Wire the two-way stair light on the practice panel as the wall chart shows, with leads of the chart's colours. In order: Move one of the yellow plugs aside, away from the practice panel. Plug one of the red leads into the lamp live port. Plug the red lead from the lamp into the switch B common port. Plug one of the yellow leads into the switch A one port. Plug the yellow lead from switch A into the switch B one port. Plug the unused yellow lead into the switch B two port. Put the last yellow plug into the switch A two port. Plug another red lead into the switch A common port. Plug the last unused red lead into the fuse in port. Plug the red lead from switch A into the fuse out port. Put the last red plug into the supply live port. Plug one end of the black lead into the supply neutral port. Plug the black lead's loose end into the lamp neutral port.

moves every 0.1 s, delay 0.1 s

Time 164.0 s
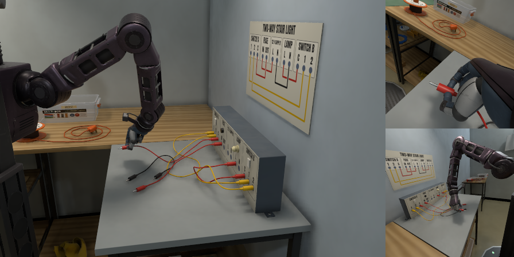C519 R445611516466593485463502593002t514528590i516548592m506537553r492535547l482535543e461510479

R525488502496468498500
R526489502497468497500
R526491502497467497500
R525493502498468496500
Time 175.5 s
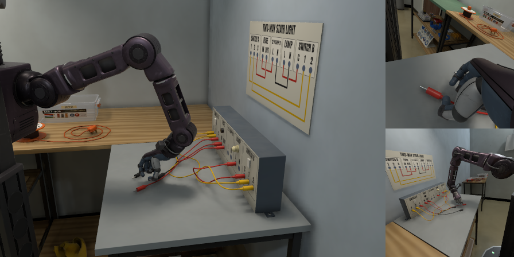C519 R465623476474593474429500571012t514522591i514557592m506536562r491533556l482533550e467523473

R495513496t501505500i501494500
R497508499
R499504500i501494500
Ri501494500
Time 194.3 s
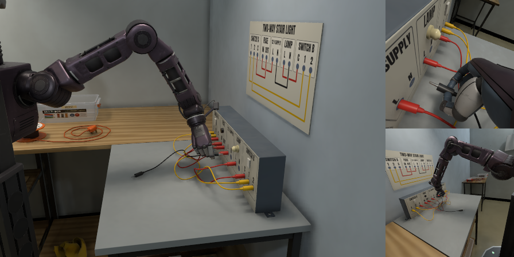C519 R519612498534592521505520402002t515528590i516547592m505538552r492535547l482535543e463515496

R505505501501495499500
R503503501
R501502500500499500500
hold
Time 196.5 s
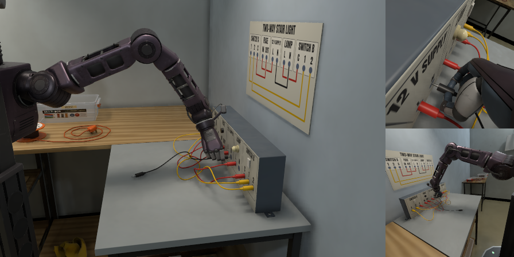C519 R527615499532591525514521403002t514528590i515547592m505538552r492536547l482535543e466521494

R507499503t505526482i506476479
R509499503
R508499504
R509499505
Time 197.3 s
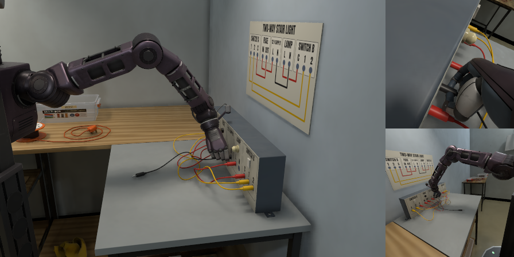C519 R530615500532592524514521403001t512530590i515549592m505538552r492536547l482535543e468524493

hold
R503499503
R501499502
R499499501
R498499500
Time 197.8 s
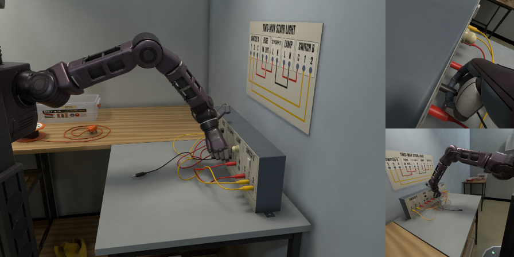C519 R530615500532591524514521403001t512530590i515548592m505538552r492536547l482535543e468524493

R498499499
R498499499
hold
hold
hold
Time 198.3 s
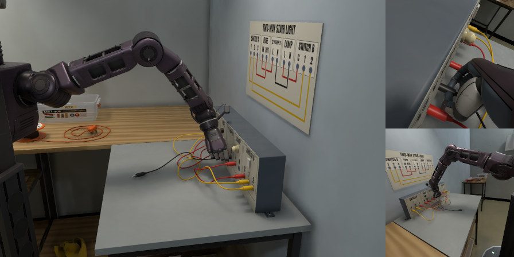C519 R530615500532591524515521403001t513529590i515548592m505538552r492536547l482535543e467523493

Rt504520487i505479485
Rt501507496i501492496
Rt500499500i500501500
Rt500497500i500503500
R498500500t500496500i499505500
Rt501495500i500507499m500499504r500500501l500499503
Rt501495500i499505499m500499505r500498505
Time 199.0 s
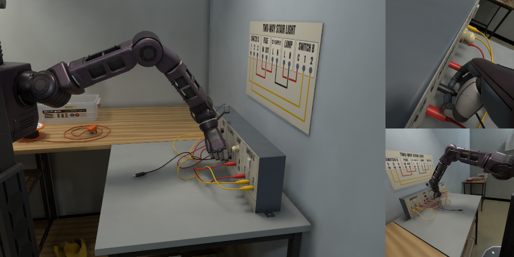C519 R530615500532591525515521403007t513526590i515552592m505538552r492536547l482535543e467523493

Rt501498500i500502499r500499504l501498505
Rt501499500m500500505l500500503
R499498500i500499500m500500505r500500502l500500502
R497495499t501500500l500500501
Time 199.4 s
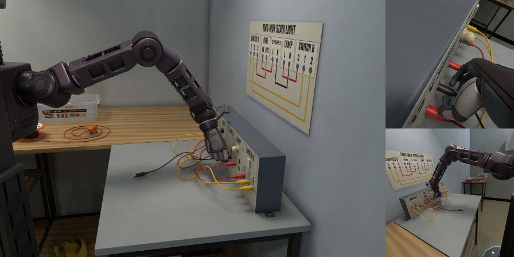C519 R530615500532591525515521403011t514523590i515555591m505537559r492535552l482534547e467523493

R493491498t500501500m500500503r500500502l500500501
R489488497l500500501
R484486495500503500500r500500502l500500501
R479486495499507500500t500498500i500502500
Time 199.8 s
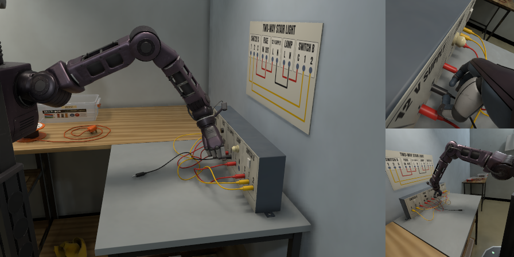C519 R526610498533591524513521403010t515523590i515555591m505537562r492535554l482534549e465517493

R475489497499513500500
R472492499498518500500r500499501
R471496501498524500500
R472500503498529501500l501499501
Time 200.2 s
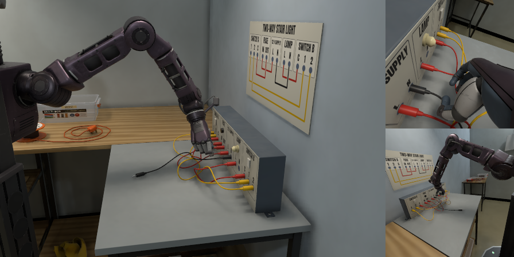C519 R517607497537592516494519402013t515521590i515557591m505537563r492534555l482534549e462512496

R474502504498531501500
R474502504498533501500
R475502504497533501500
R474502505498533502500
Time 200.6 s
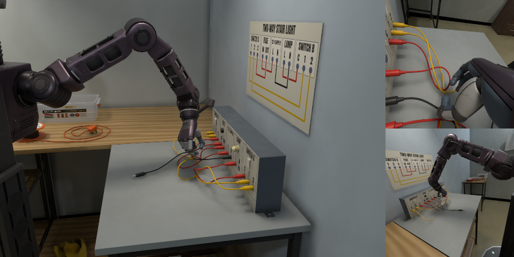C519 R506608498539592495452516414013t515521590i515557591m505537563r492534556l482533550e461513500

R475502505498533502500
R475502504498533502500
R475502503499533502500
R475502504499532502500
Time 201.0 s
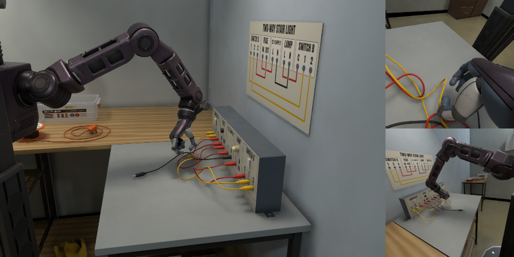C519 R495609499530592476417512446013t515521590i515557591m505537563r492534556l482533550e463517502

R476501503499532503500
R475502503499533503500
R476502503500533502500e503502492
R475502503500533502500
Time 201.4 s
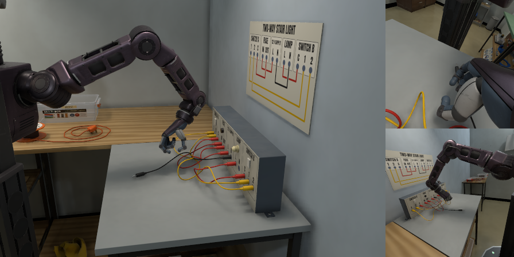C519 R485610500512593464401509489013t515521590i515557591m505537563r492534556l482533550e465519499

R475501503500533503500
R475502503501533503500
R477502502501533503500
R478503502501532502500
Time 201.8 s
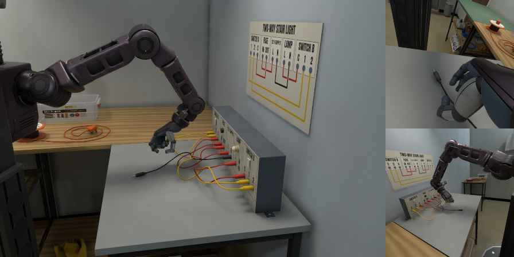C519 R475611501491593464407505536013t515521590i515557591m505537563r492534556l482533550e465518494

R481506502501531502500
R484508501501531502500
R490509500502526502500
R494509500502521501500
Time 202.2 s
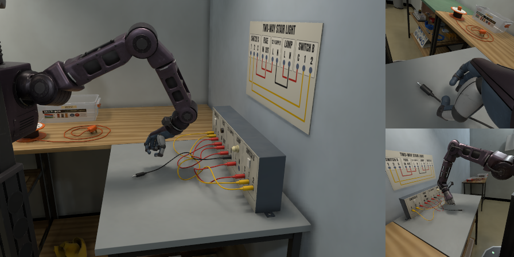C519 R467613502474593473431502573013t515521590i515557591m505537563r492534556l482533550e465516487

R497508500501514501500
R498505501500509501500
R499502501
hold
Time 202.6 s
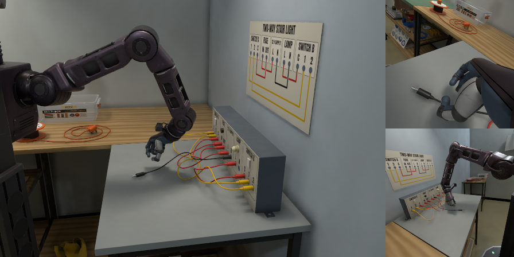C519 R466616502468592479446500584013t515521590i515557591m505537563r492534556l482533550e466518483

R499500500
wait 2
R497502499
R494505497
R490511495501500499500
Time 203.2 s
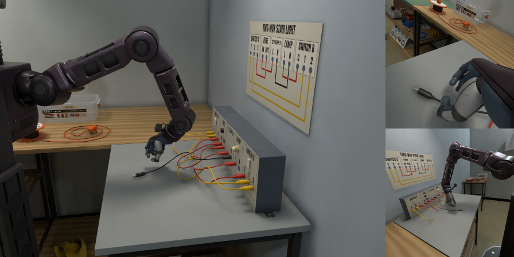C519 R465617501468592479446500584013t515521590i515557591m505537563r492534556l482533550e466518482

R488516493
R486520492
R487521492
R490518495
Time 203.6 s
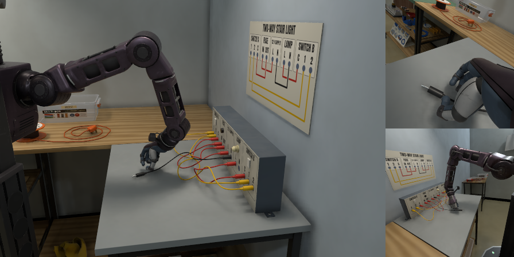C519 R461624498469593480446500584013t515521590i515557591m505537563r492534556l482533550e468522480

R493513497t499505500i500495500
R496508499
R498504499t500504500
Rt500502500i500495500
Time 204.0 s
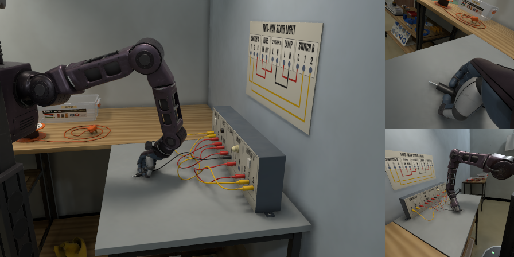C519 R458629497469593480446500584008t514525590i515553591m505537563r492534556l482533550e469526479

Ri501495500
R499500501t500502500
Rt500503500i500499500
Rt501504498i501495497m500500499r500500499l500500499
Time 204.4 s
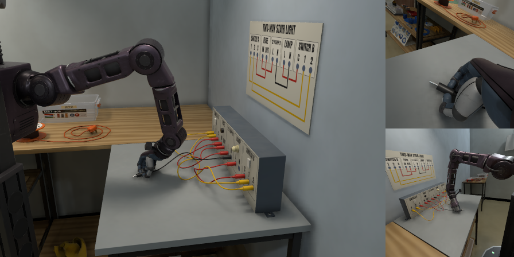C519 R458629497469593480446500584004t514526591i516549592m505537563r492534556l482533550e469527479

Rt502511494i502489493m500500497r500500497l500500498
R499498500t502515491i503484490
R499495500m500500497l501500498
R499491501t502516492i503484491m500500497r500500498l501500498
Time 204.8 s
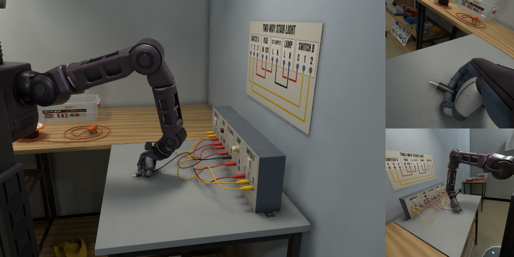C519 R458629497469593480446500584002t515528589i516548591m505537560r492533553l482533548e469527479

R499488501r500500498
R499485500i503484490m500500497r500500498l500500498
R499484500t502516491r500500498l500500498
R499485501
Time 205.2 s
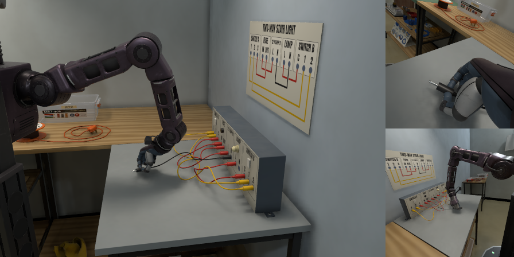C519 R458624497469593480446500584002t515528590i516547592m505537557r492533551l483533546e468522479

R500488501m500500498r500500498l500500498
R499493500
hold
Rm500501498r500501499l500501499
